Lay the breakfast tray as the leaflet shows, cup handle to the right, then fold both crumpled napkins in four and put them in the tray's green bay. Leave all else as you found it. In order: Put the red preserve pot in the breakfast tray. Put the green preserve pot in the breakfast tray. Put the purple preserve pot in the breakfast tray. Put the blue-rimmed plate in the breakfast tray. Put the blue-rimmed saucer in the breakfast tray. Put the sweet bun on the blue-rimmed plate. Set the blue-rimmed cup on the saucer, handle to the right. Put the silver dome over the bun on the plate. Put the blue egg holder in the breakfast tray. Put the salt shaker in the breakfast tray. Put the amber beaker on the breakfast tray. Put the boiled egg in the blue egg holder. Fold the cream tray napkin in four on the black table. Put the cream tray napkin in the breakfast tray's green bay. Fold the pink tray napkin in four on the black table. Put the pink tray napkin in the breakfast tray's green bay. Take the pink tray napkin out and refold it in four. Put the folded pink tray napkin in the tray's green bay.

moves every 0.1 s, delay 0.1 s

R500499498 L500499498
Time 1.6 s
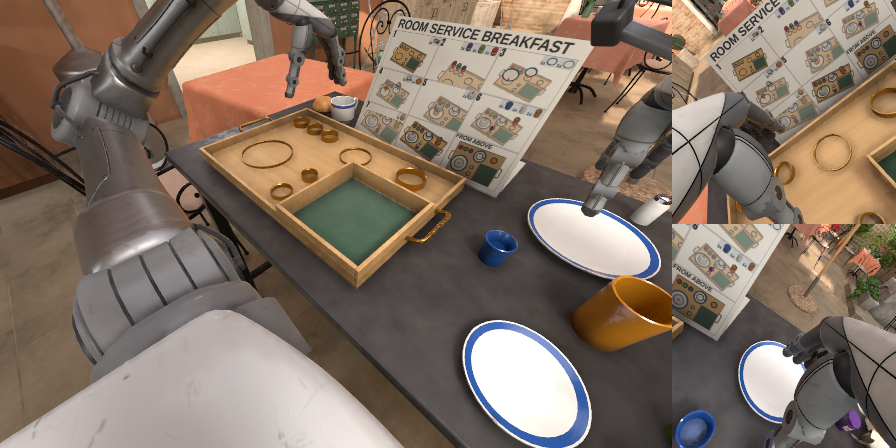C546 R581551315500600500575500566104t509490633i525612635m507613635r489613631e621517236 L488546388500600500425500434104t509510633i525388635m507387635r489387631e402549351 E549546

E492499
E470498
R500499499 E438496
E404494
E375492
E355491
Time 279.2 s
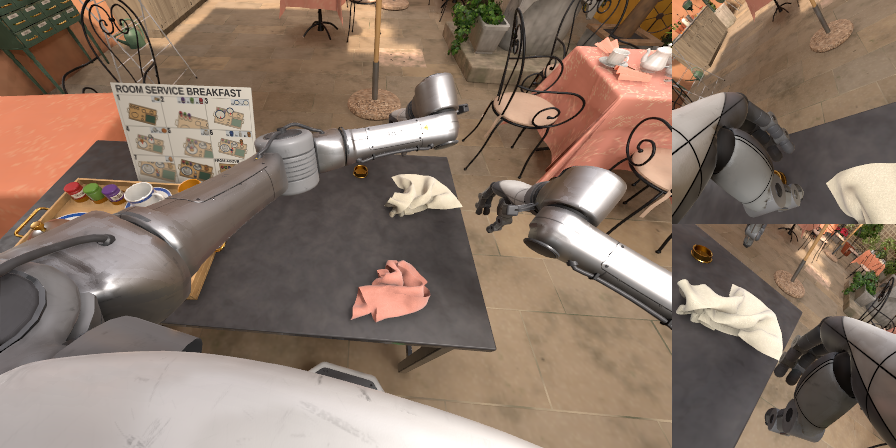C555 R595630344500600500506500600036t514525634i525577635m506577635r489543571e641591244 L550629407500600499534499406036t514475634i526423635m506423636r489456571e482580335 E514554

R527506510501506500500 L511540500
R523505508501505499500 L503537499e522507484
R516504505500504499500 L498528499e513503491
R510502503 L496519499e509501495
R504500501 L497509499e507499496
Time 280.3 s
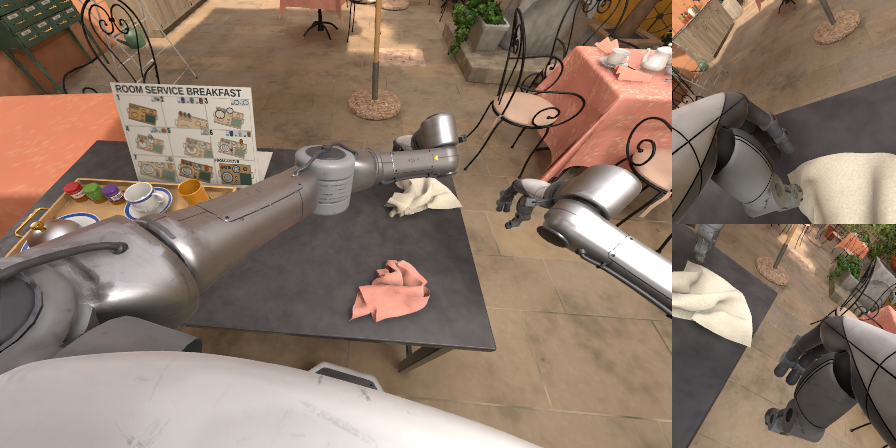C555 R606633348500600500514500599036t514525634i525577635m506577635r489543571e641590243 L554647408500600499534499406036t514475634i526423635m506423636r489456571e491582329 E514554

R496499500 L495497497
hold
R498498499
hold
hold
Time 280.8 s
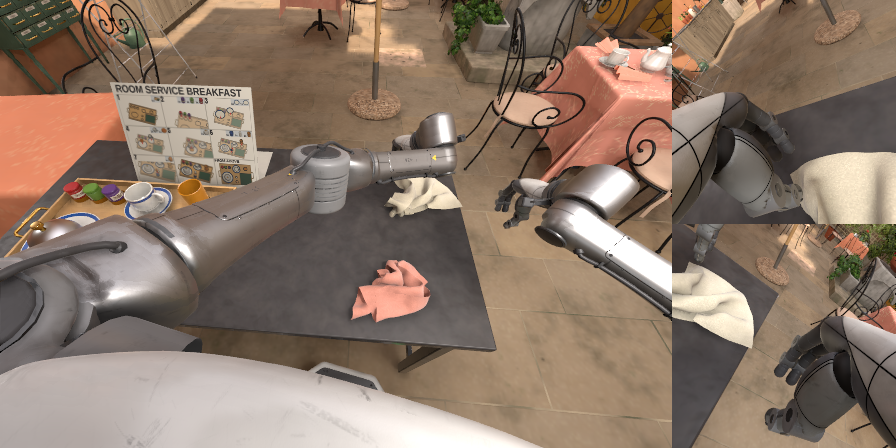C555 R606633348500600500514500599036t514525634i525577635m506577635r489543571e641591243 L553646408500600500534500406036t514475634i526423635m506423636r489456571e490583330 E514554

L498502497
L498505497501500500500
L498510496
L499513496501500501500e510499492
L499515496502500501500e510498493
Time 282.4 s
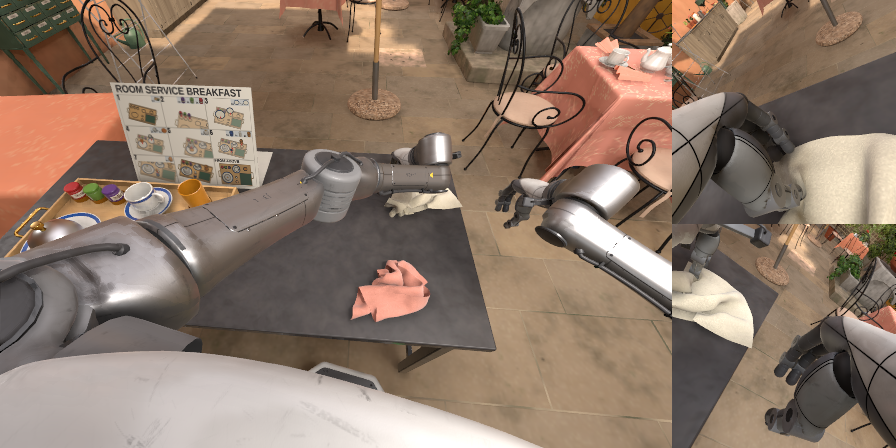C555 R606633348500600500514500599036t514525634i525577635m506577635r489543571e641591243 L553657406499600503534503406036t514475634i526423635m506423636r489456571e493584327 E514554

hold
L497500498
L498500497
L498501497
hold
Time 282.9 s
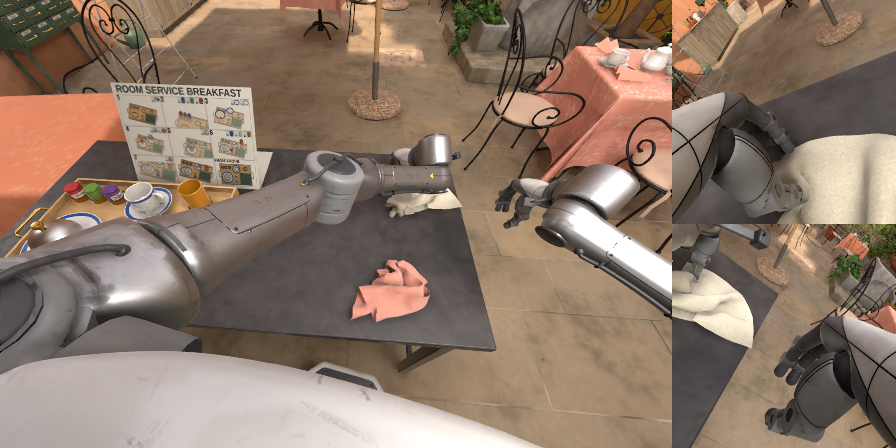C555 R606633348500600500514500599036t514525634i525577635m506577635r489543571e641591243 L553657407499600503534503406035t514475634i526423635m506423636r489456571e494585326 E514554

hold
Lt500501500
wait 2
L497501498
L497501498499499499500
L497501498497499499500t500501500
L497501498497500498500
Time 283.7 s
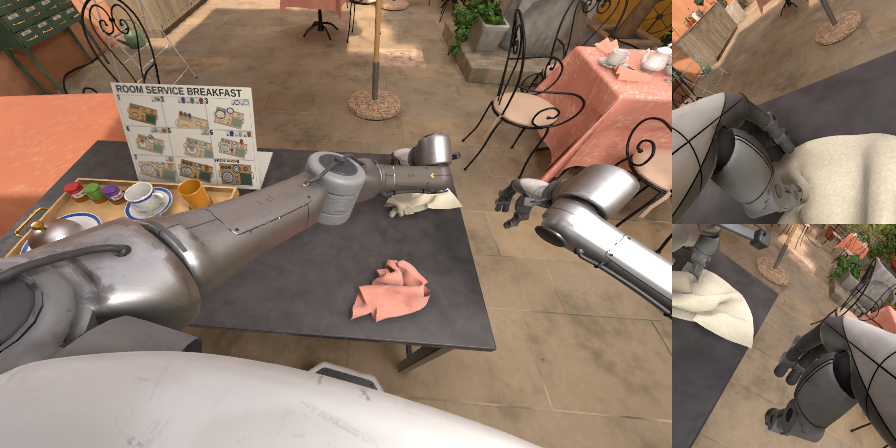C555 R606633348500600500514500599036t514525634i525577635m506577635r489543571e641591243 L553657407500600500534500406036t514475634i526424635m506423635r489456571e496584325 E514554

hold
L497502497499500499500m501500500
hold
Lt500499500
Li500499501
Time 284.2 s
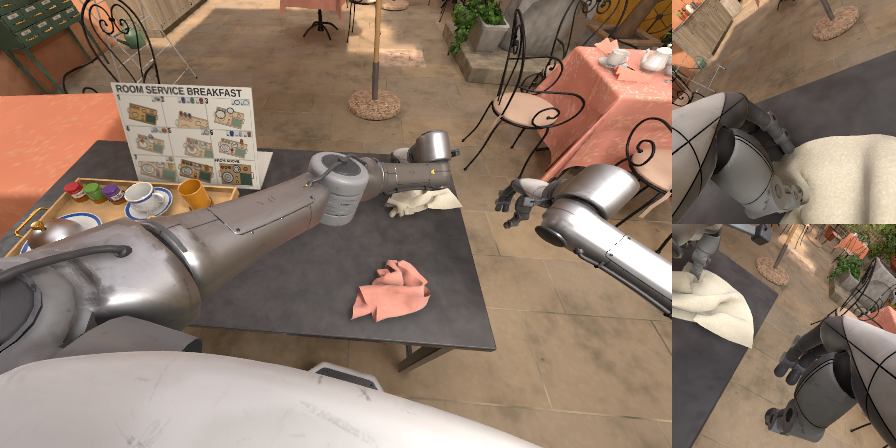C555 R606633348500600500514500599036t514525634i525577635m506577635r489543571e641591243 L553658407501600499534499406036t514476634i526424635m507424635r489456571e496584325 E514554

hold
Lm500499501
hold
Li500498500
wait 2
Lt500498500i500503500m500503500
Lt501496500m500505500
Li500504500
Lt501496500i500504500m500504500
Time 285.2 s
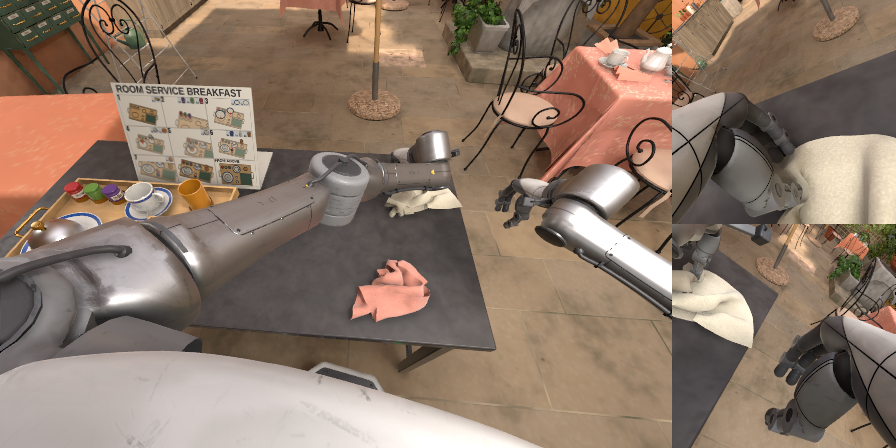C555 R606633348500600500514500599036t514525634i525577635m506577635r489543571e641591243 L553658407501600499534499406028t515472634i525427635m507429635r489456571e496584325 E514554

Lt500497500m500504500
Lt500497500i500503500m500504500
Lt500497500i500503500m500504500
Lt501497501i500503501m500504501
Lt501496501i500503501m500504501
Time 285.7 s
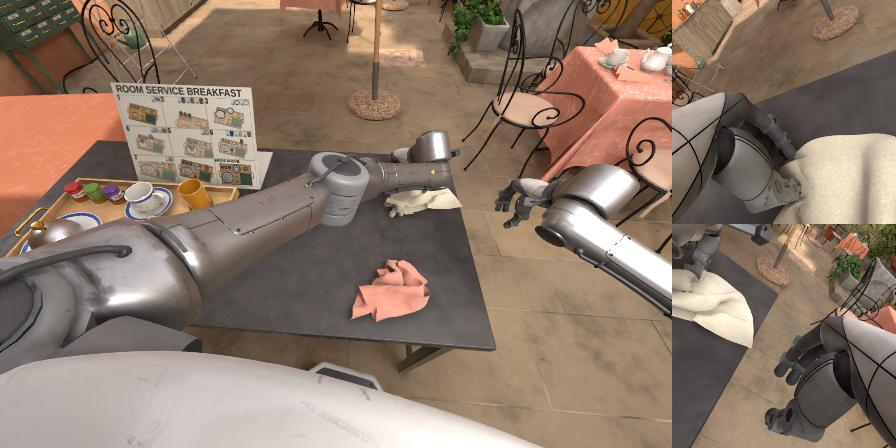C555 R606633348500600500514500599036t514525634i525577635m506577635r489543571e641591243 L554658407501600499534499406020t515468634i525431635m507434635r489456571e496584325 E514554

Lt501496500i500503500m500504500
L497503497t501494500i500505500m500505500
Lt501493500i500505500m500505500
Lt501494500m500505500
L496502496t501493499i500505500m500505500
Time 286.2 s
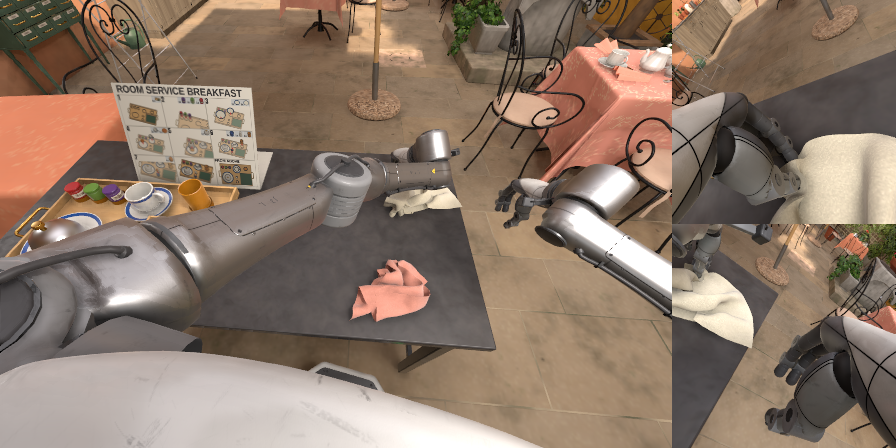C555 R606633349500600500514500599036t514525634i525577635m506577635r489543571e641591244 L554657407501600499534498406007t516463635i525438635m507441635r489456571e497584325 E514554

L496502497t501493499i500505500m500505500
Lt501493500i500505500m500505500
Lt500499500i500505500m500505500
Li500505499
Li500506499m499501499
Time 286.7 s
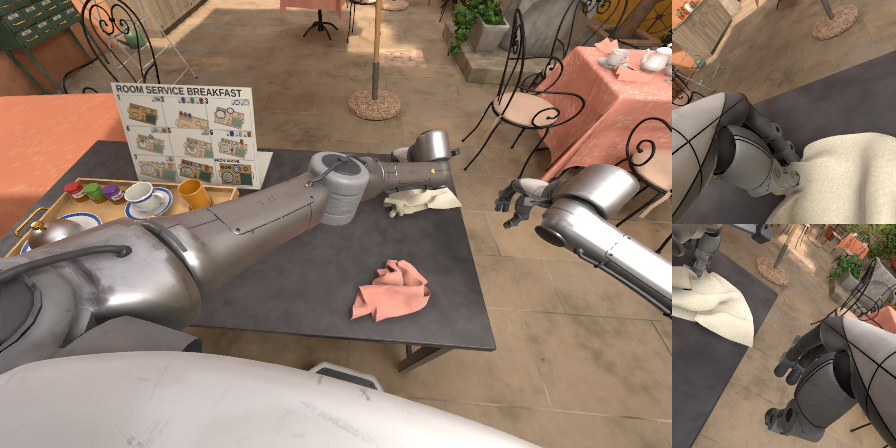C555 R606633349500600500514500599036t514525634i525577635m506577635r489543571e641591243 L553657407501600499534499406000t517461635i526444636m507446636r489456571e496584325 E514554

Lt502482494i499506497m499507496r500500499
Lt504468487i496511494m498513492r500500497
Lt506456478i494517491m498519488
L497503497t506457478m497519488r500500497
Lt506458478r500500497
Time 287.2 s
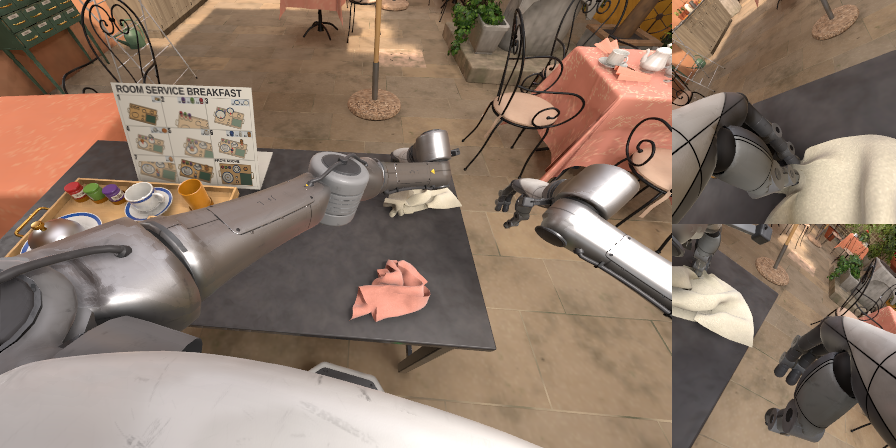C555 R606633349500600500514500599036t514525634i525577635m506577635r489543571e641591244 L553657407501600499534498406000t517458635i527446635m507447635r489456568e496584325 E514554

Lt506459478r500500497
L497502497t506459478i493517491r500500497
Lt506458478r500499497
Lt506459478r500499497
Lt506459478r500499497
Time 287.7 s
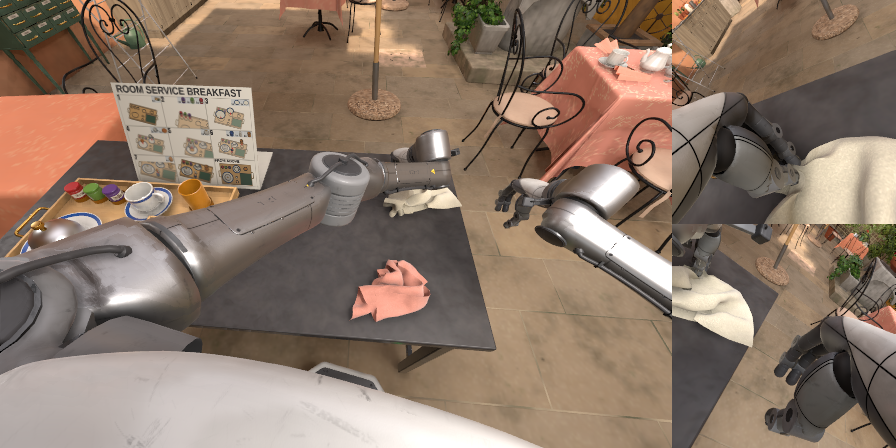C555 R606633349500600500514500599036t514525634i525577635m506577635r489543571e641591244 L553657407501600499534498406000t517458635i525445635m507447635r489455563e496584325 E514554

Lt506459478
Lt506459478r500499498
Lt506459478
Lt506459478r499499499
Lt506459478
Lt506459478
Lt506459478
Lt506459478
Lt506459478
Lt506459478
Lt506459478
Lt506459478
Lt506459478
Lt506459478
L498498498t506459478
L498496497t506459478
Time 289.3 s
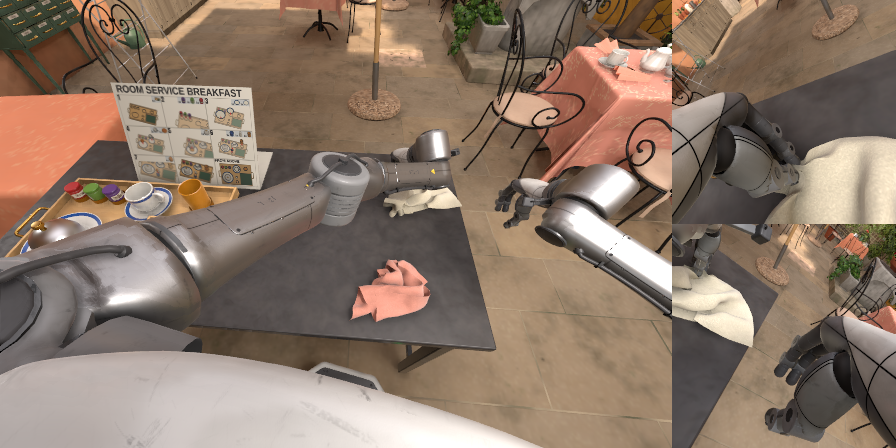C555 R606633349500600500514500599036t514525634i525577635m506577635r489543571e641591243 L553657407501600498534498406000t517458635i525445635m507447635r488454560e496584325 E514554

L497492497t506459478e492495509
L496487497t506459478e488490513
L495484497500503500500t506459478
L496488497500509500500t506459478
L496492498500514500500t505460478
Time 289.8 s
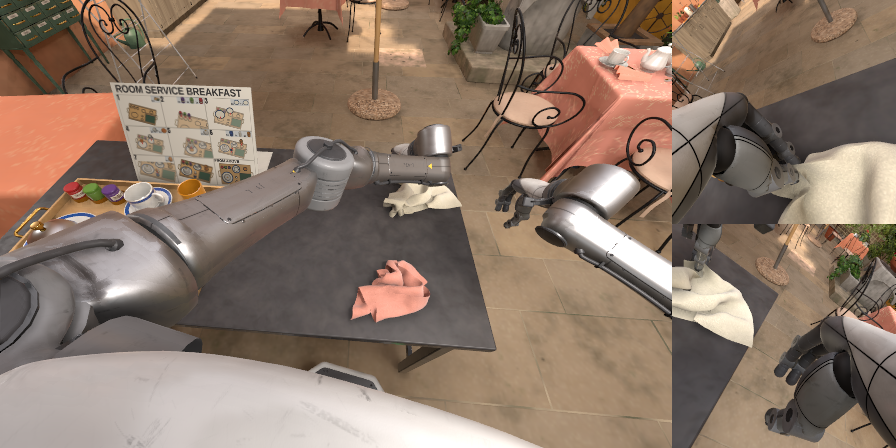C555 R605633348500600500514500599036t514525634i525577635m506577635r489543571e641591243 L553652406500600499529499404000t517457635i525445635m507447635r488454560e487580333 E514554

L497496499499517500500t505460478
L496497499499518499500t505460478
L497497498500518499500t505460478
L497496499500518499500t505460478
L497496499500518500500t505460478
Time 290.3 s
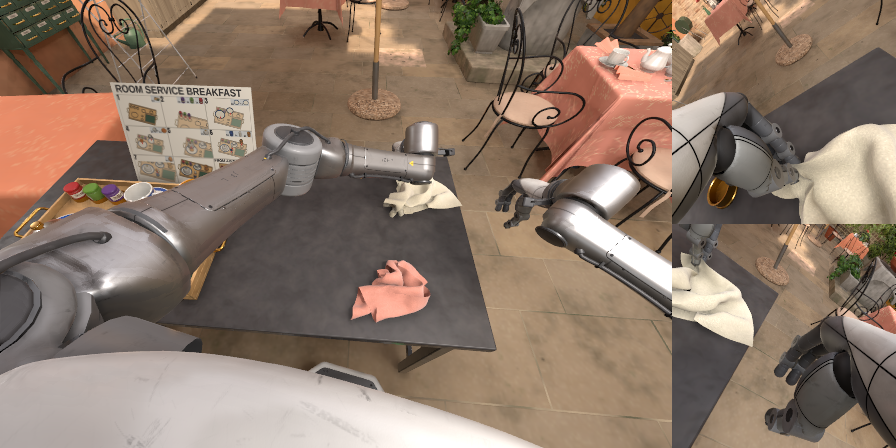C555 R606633348500600500514500599036t514525634i525577635m506577635r489543571e641591243 L552651406500600499499499400000t517457635i525445635m507447635r488454560e474579339 E514554

L497496499500518499500t505460478
L497497499500518499500t505460478
L497497500500518499500t505460478
L497497500500518500500t505460478
L496497500500518500500t505460478
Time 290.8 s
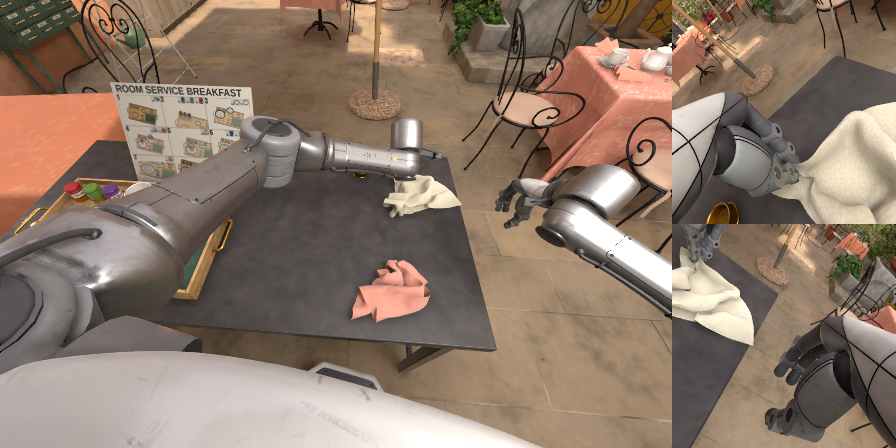C555 R606633348500600500514500599036t514525634i525577635m506577635r489543571e641591243 L551650406500600499467499406000t517457635i525445635m507447635r488454560e465577342 E514554

L497497499500518499500t505460478
L497497499500518499500t505460478
L497496499500518499500t505460478
L496496500500518500500t505460478
L497496499500518500500t505460478
